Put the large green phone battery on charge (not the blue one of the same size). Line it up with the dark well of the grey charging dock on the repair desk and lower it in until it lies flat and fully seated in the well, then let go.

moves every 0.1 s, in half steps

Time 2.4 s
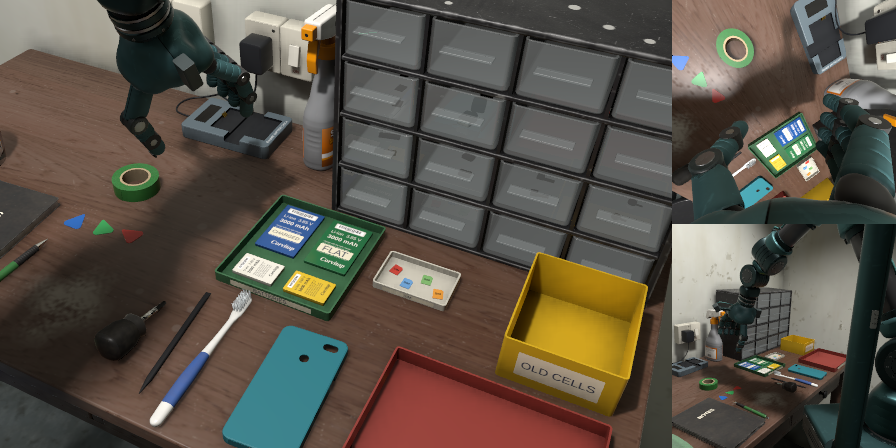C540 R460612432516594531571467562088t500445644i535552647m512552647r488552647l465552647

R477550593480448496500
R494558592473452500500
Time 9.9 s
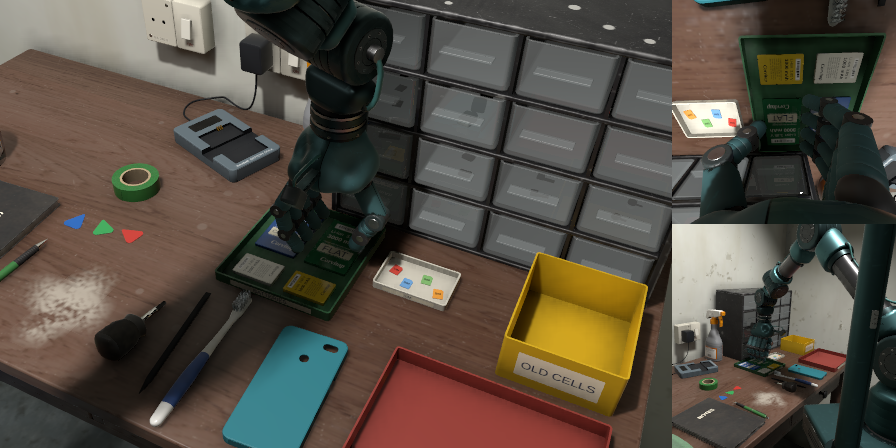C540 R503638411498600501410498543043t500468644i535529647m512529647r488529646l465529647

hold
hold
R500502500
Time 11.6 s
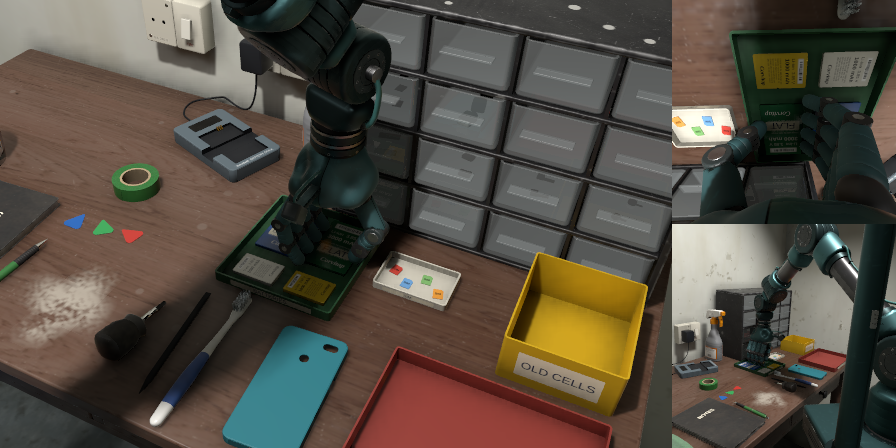C540 R503643411498600501410498543042t500469644i535529647m512529647r488529646l465529647

hold
R500500500
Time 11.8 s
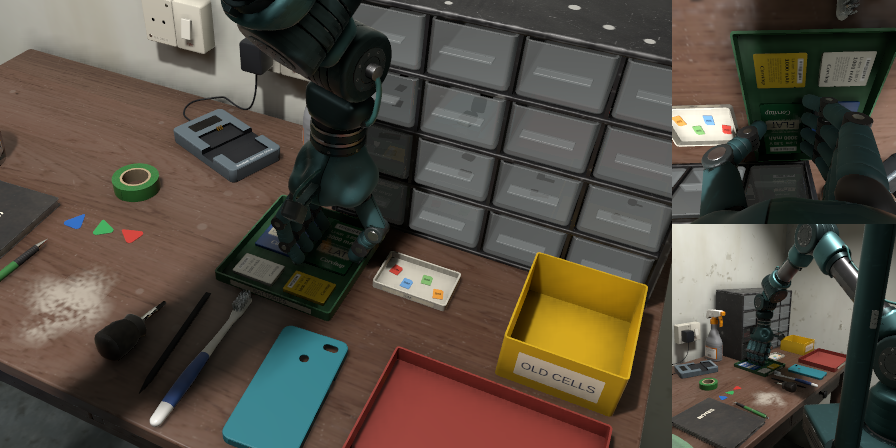C540 R503643411498600501410498543042t500469644i535529647m512529647r488529646l465529647

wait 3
Rt500501500i500498500m500498500r500498500l500498500
Rt500505500i500495500m500495500r500495500l500495500
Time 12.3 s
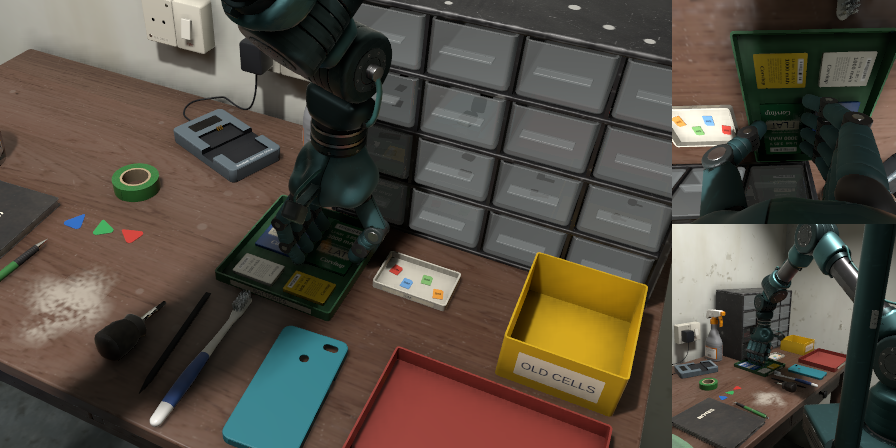C540 R503643411498600501410498543041t500469644i535528647m512528647r488528646l465528647

hold
Ri500496500m500496500r500495500l500495500
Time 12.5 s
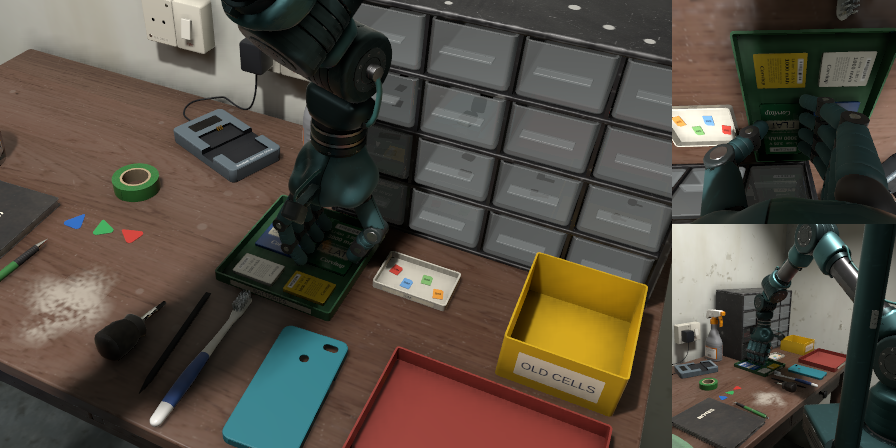C540 R503643411498600501410498543036t500471644i535525647m512526647r488526647l465526647

Rt500501500i500500499m500499500r500499500l500499500
Rt500503500i500500499m500499500
Rt500506498i500499499m500498499r500499499l500498499
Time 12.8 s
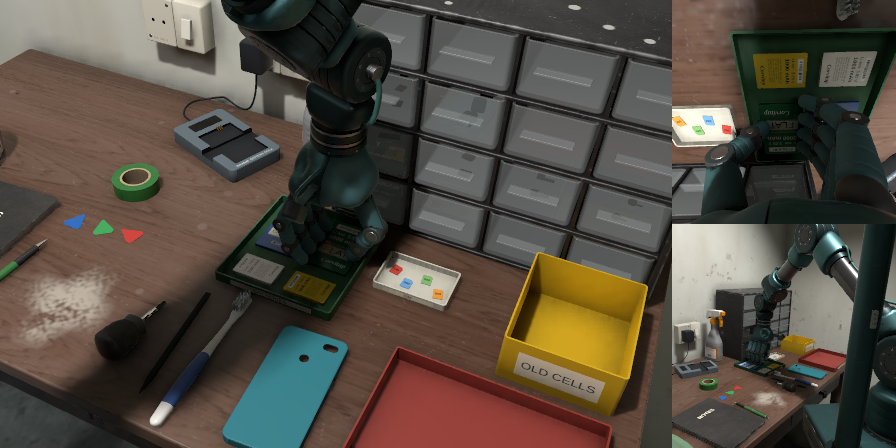C540 R503643411498600501410498543035t500473644i535524646m512526647r488525646l465525647

Rt500507498i500498500r500498499
R498502501m500497499
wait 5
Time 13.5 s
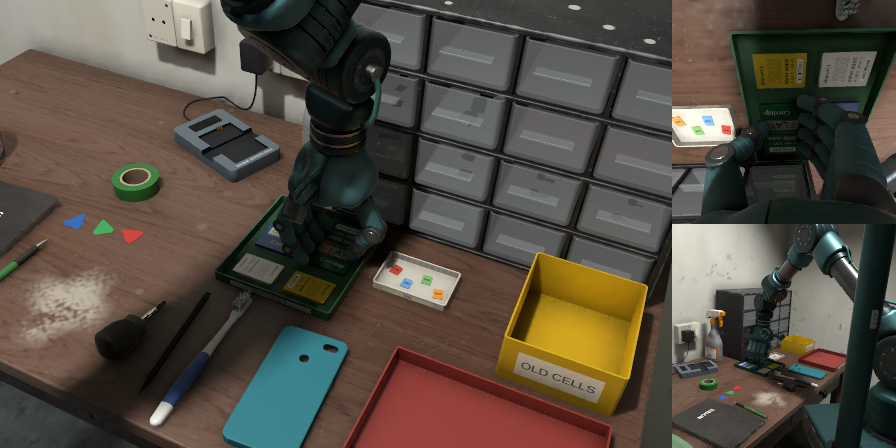C540 R503643411498600501410498543035t500473644i535522646m512526647r488526646l465525647

R499494498
R499484496
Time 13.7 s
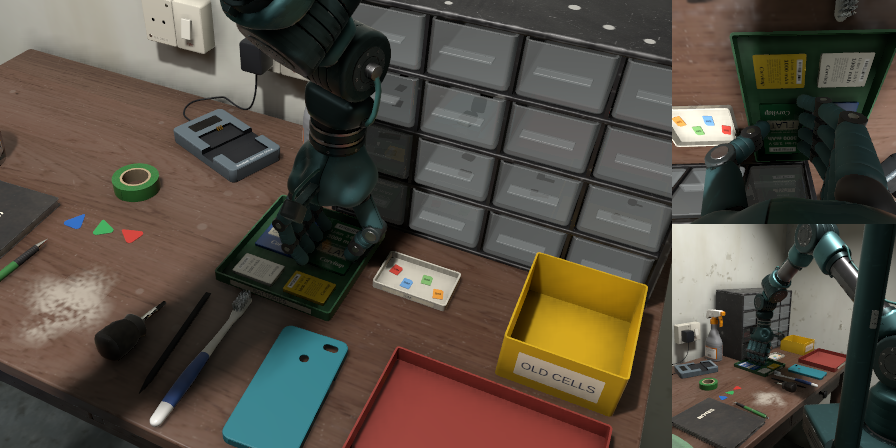C540 R503642411498600501410498543035t500473644i535522646m512526647r488526646l465525647

R496468493501500497500
R489452493506496492500
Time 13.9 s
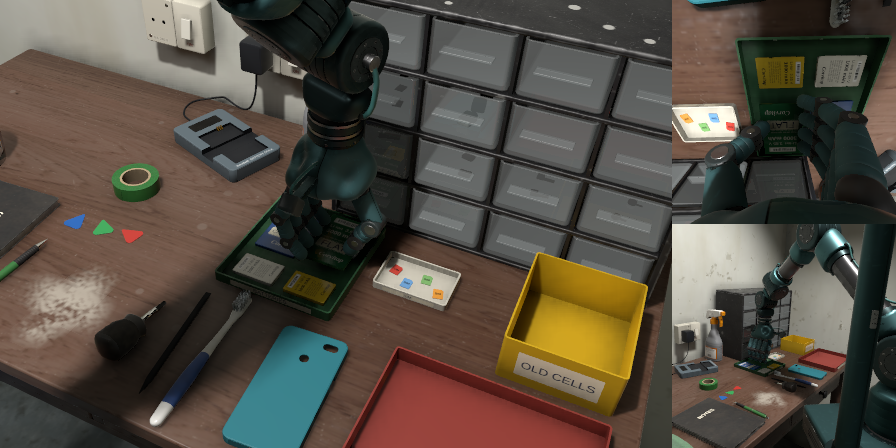C540 R502638410500600502410499543035t500473644i535522646m512526647r488526646l465525647

R476438497517484480500
R460432506526470471500
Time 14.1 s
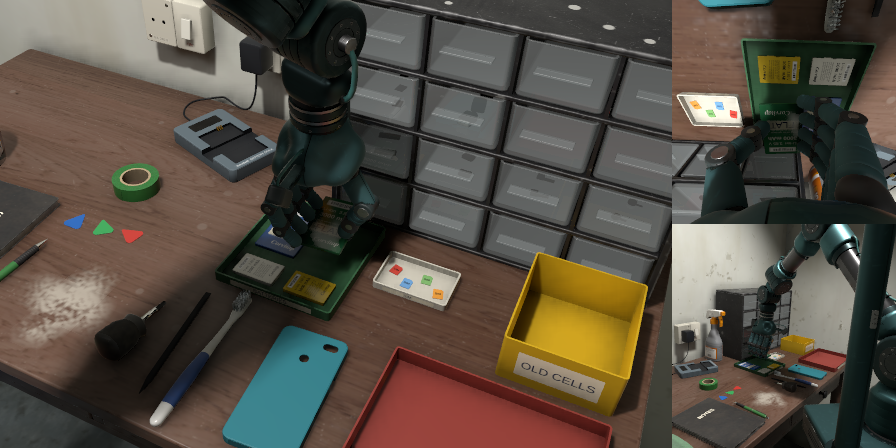C540 R499631410508599510407504536035t500473644i535522646m512526647r488526646l465525647

R446444530524456469500
R439460553517446474500
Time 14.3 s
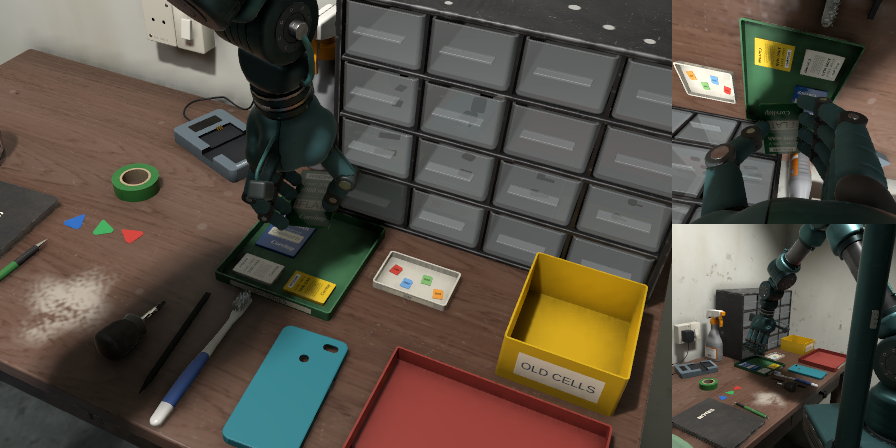C540 R494626414516597520403512520035t500473644i535522646m512526647r488526646l465525647

R433478574505444484500
R436488583497448490500
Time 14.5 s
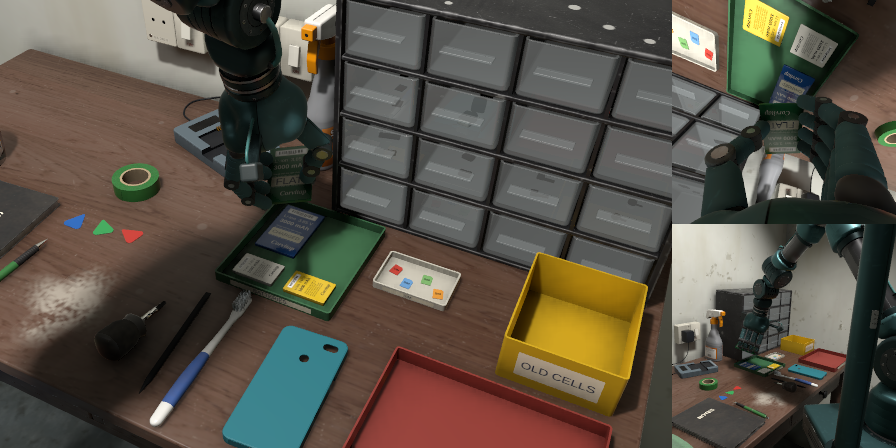C540 R487624423517596524401517500035t500473644i535522646m512526647r488526646l465525647

R438496589495450491500
R440502590495448491500
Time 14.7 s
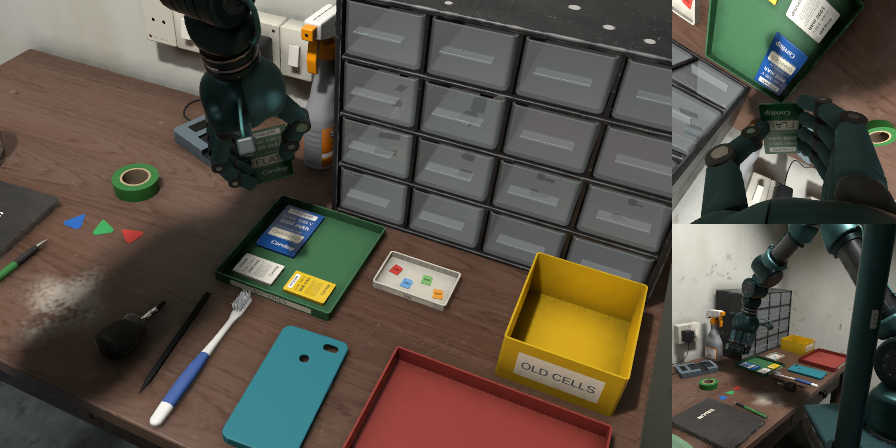C540 R480624432515596525404520482035t500473644i535522646m512526647r488526646l465525647

R443508592492448494500
R447512592488448495500
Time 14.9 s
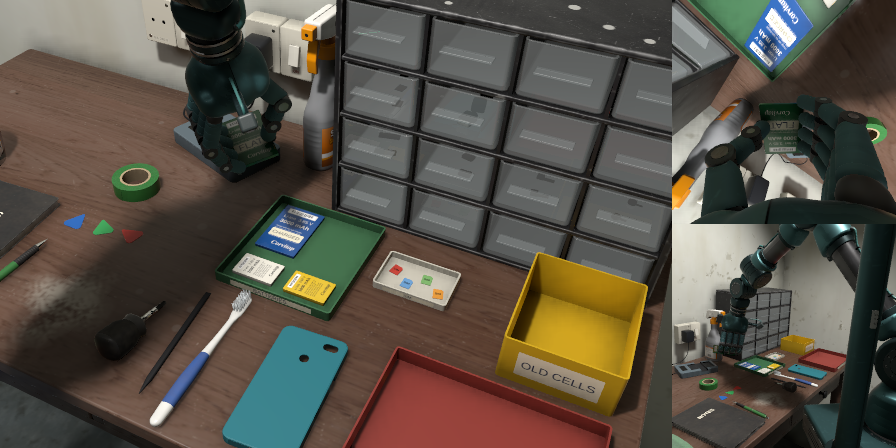C540 R474625442513596524410521463035t500473644i535522646m512526647r488526646l465525647

R458520591479446500500
R469526581471450507500
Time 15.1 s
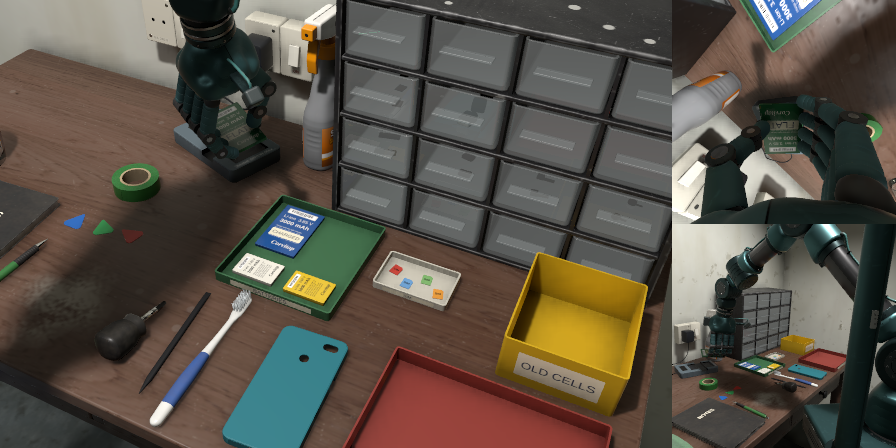C540 R470627451508598517419517444035t500473644i535522646m512526647r488526646l465525647

R486532567466462513500
R497532551469476514500
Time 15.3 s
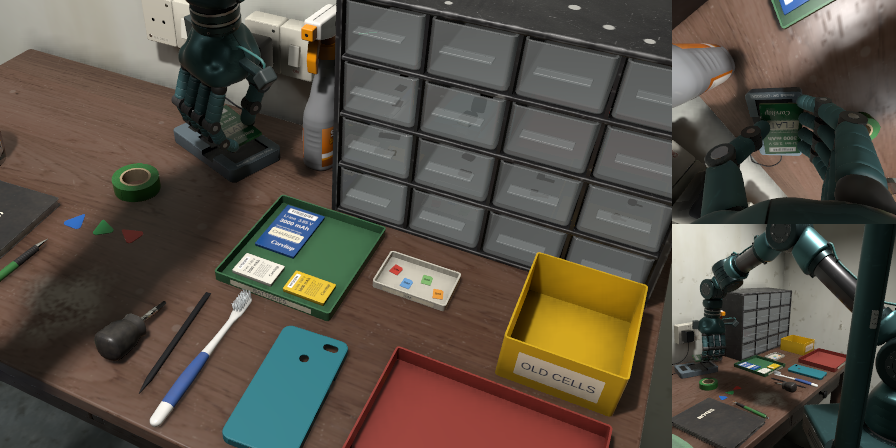C540 R469630457502600505426505433035t500473644i535522646m512526647r488526646l465525647

R506526534480488509500
R507518521491496505500
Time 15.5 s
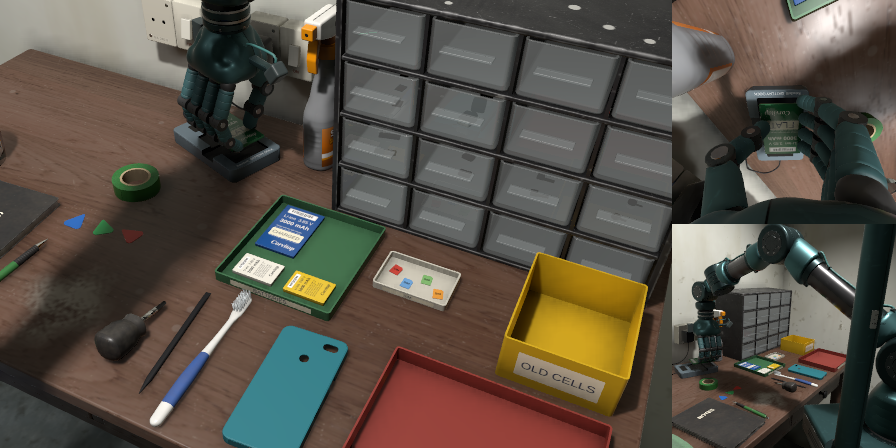C540 R469633460499600499428499430035t500473644i535522646m512526647r488526646l465525647

R506510511
hold
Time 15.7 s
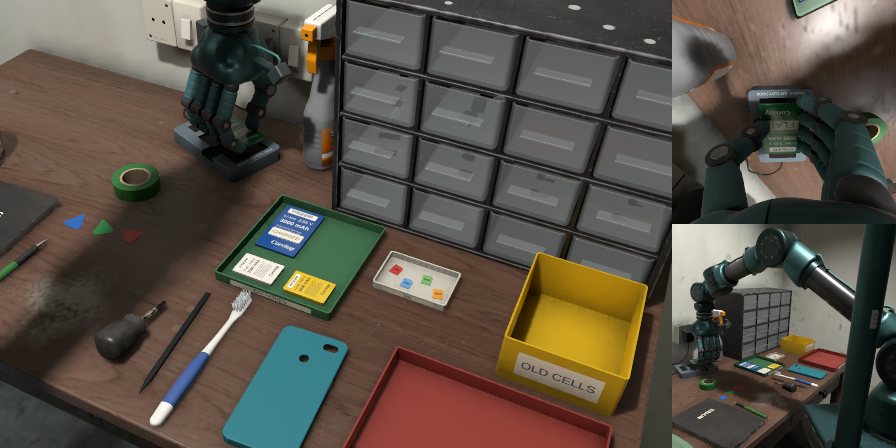C540 R470634461498600499428498430035t500473644i535522646m512526647r488526646l465525647

R501502502500500500500
R500502500
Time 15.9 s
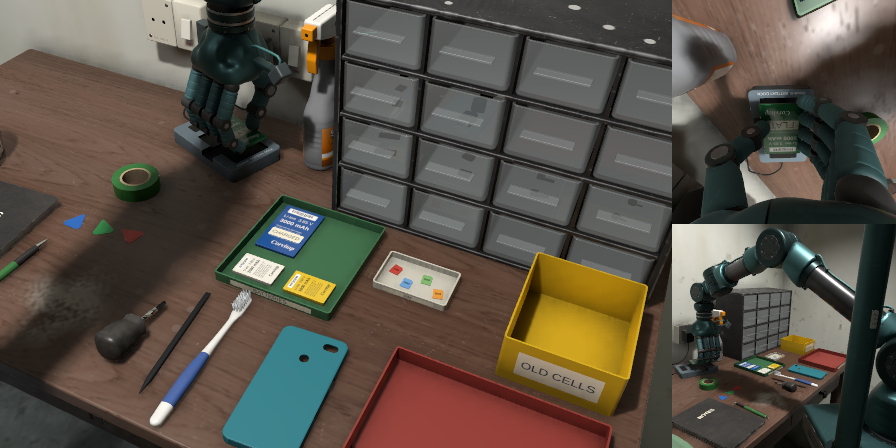C540 R470634461498600498428498430035t500473644i535522646m512526647r488526646l465525647

hold
R500502500
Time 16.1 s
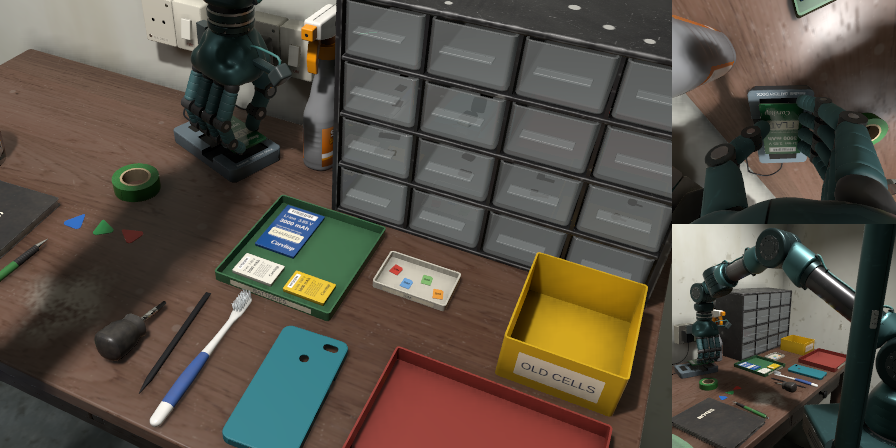C540 R470634461498600498428498430035t500473644i535522646m512526647r488526646l465525647

hold
hold
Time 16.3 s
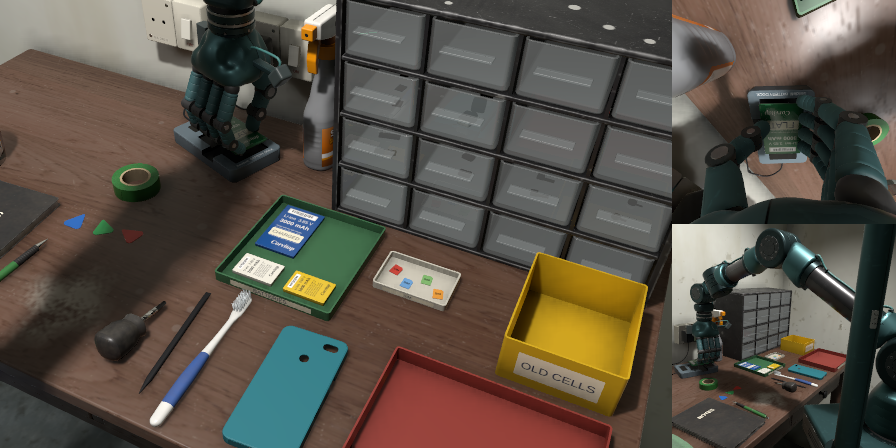C540 R470634461498600498428498430035t500473644i535522646m512526647r488526646l465525647

hold
R500502500
R500506500
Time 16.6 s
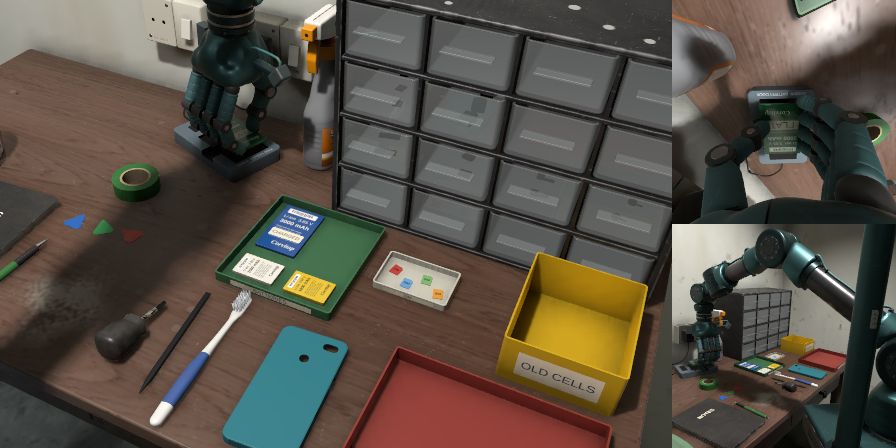C540 R470635461498600498428498430035t500473644i535522646m512526647r488526646l465525647

R500510500
R499510503
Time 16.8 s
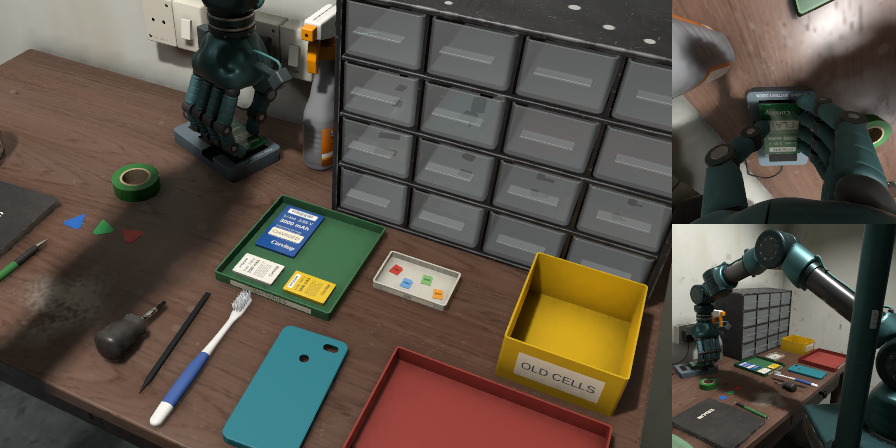C540 R470636461498600498428498430035t500473644i535522646m512526647r488526646l465525647

R499510503501498497500
R500510500
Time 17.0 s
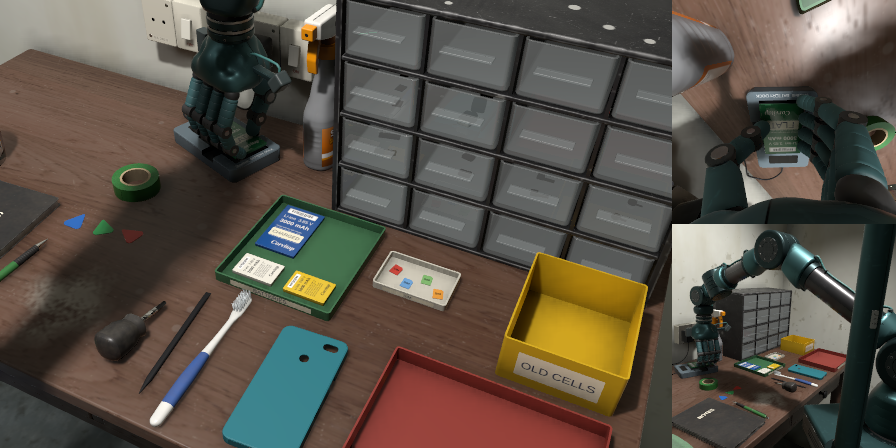C540 R470637462499600499428498430035t500473644i535522646m512526647r488526646l465525647

R499510498500500500500
R500510500
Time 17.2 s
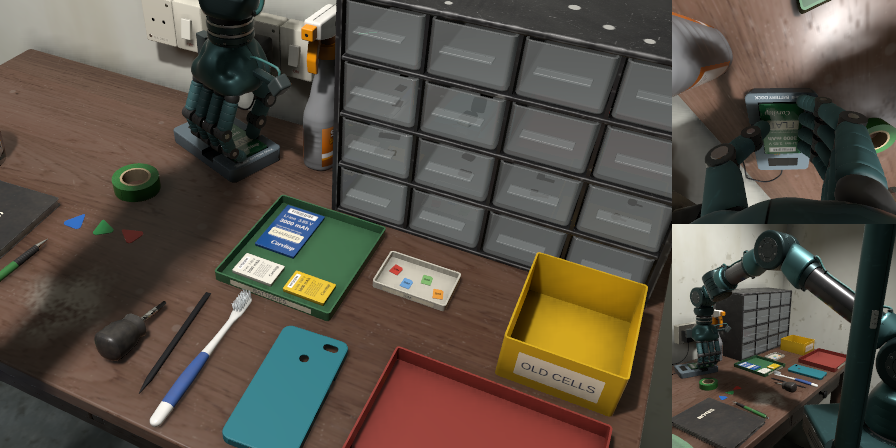C540 R469638461499600499428498430035t500473644i535522646m512526647r488526646l465525647

R500508500
R500506500
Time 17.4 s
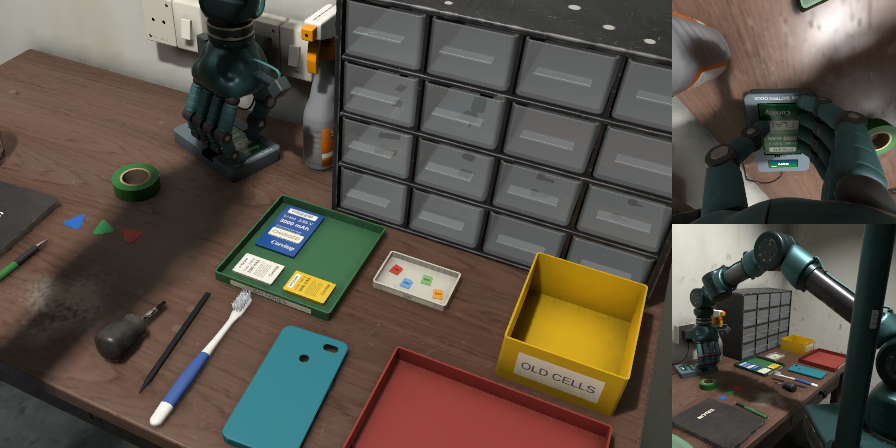C540 R470639461499600499428498430035t500473644i535522646m512526647r488526646l465525646

R500506500
R500508500
R500500500
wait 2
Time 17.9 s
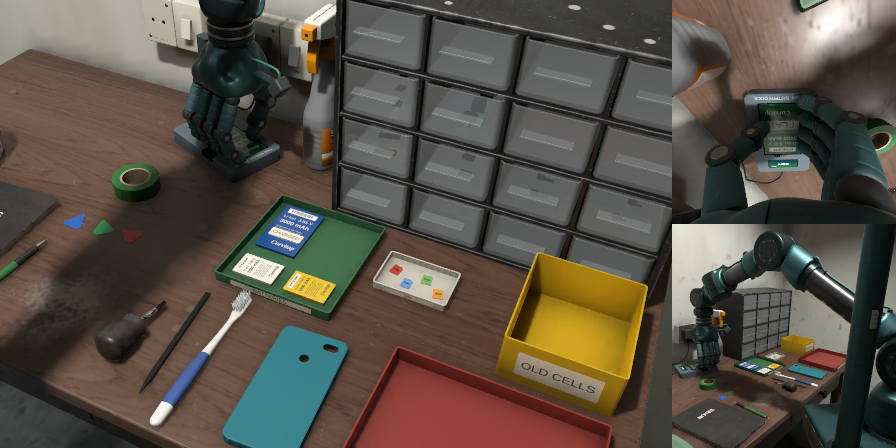C540 R470639461499600499428498430035t500473644i535522646m512526647r488526646l465525646

hold
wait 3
R503502501t500504499i500501500m500498499r500498499l500498499
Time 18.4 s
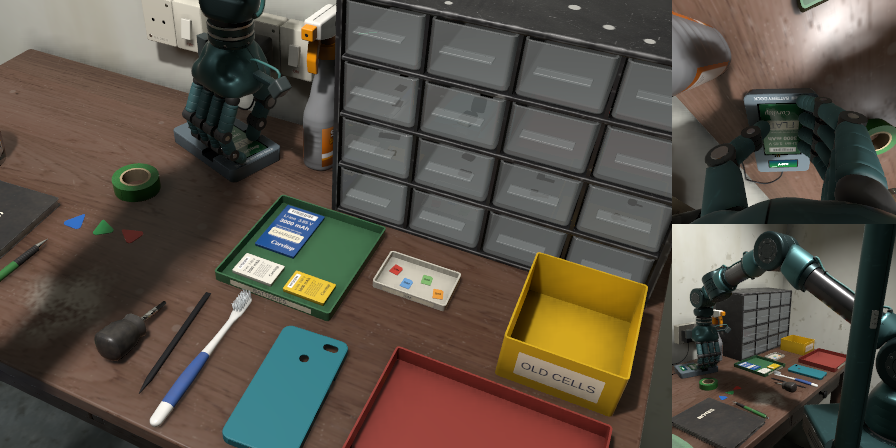C540 R470639461499600499428498430035t500473644i535522646m512526647r488526646l465525646

Rt500501500i500504501m500500499r500501500l500501500
Rt500498500i500505501m500501500r500502500l500502500
R500498500t500497500i500505501m500501500
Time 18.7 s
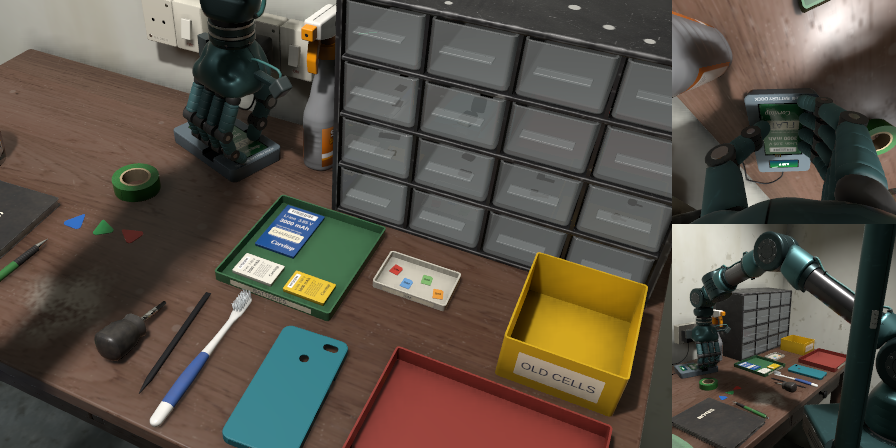C540 R470639462499600499428498430035t500473644i535523646m512526646r488526646l465526646

R500494500t500496501i500506501
R500490500
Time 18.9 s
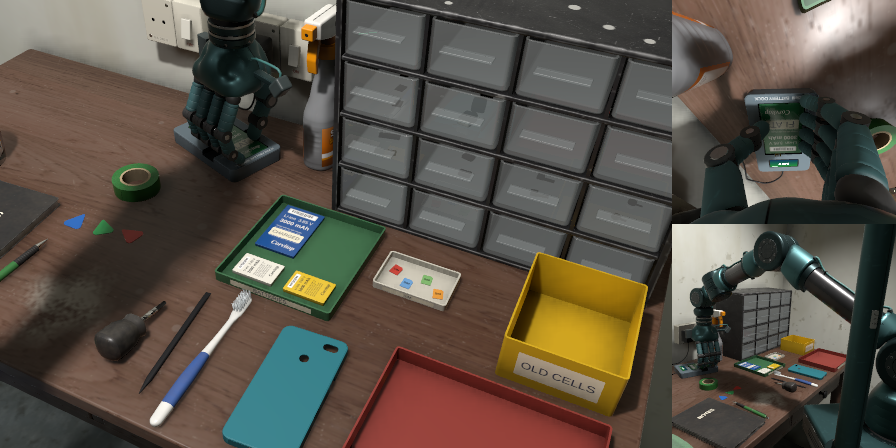C540 R470638462499600499428498430037t500472644i535526646m512527646r488527646l465527646

R500488500i500501500
R500490500t500499500
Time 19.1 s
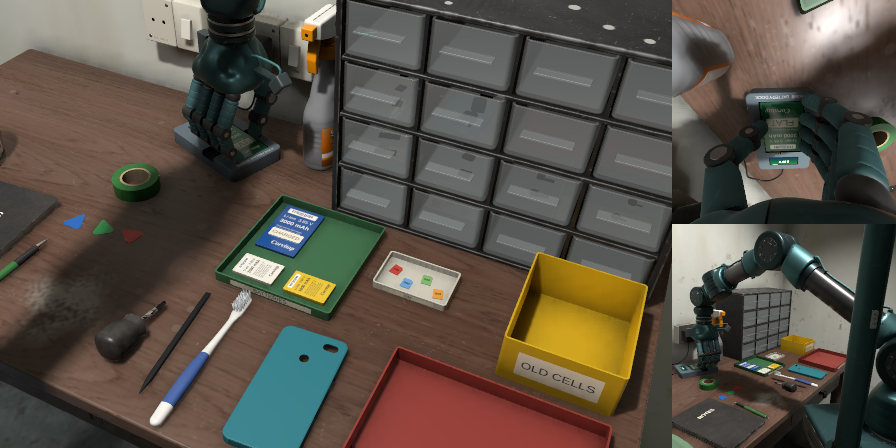C540 R470637462499600499428498430039t500470644i535528647m512527646r488527646l465527646

hold
hold
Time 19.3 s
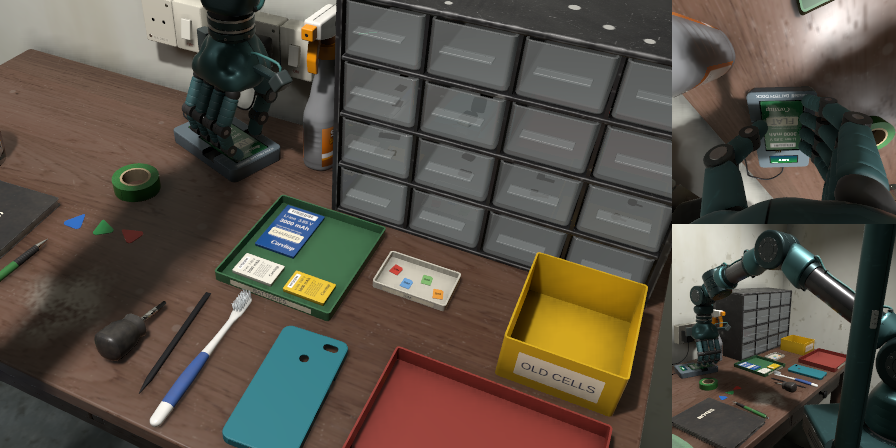C540 R470636462499600499428498430039t500470644i535528647m512527646r488527646l465527646

hold
R489496493t500497500i500503500m500504500r500504500l500504500
